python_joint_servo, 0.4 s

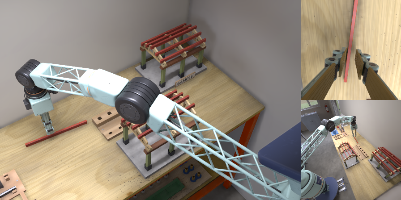R joints -27 66 40 0 74 -55, 987 480 58, -1 -1 -100, -99 14 1, 26. Torso joints 118. Base. Camera -61 730 1379, 52 -41 -75, -60 -80 3
arm.servo_j([-0.466, 1.156, 0.706, -0.003, 1.295, -0.967])
arm.gripper.move(0.026)
torso.move(0.118)
base.move(0.000, 0.000, 0.000)

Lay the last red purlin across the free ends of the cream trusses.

arm.servo_j([-0.466, 1.161, 0.734, -0.001, 1.244, -0.968])
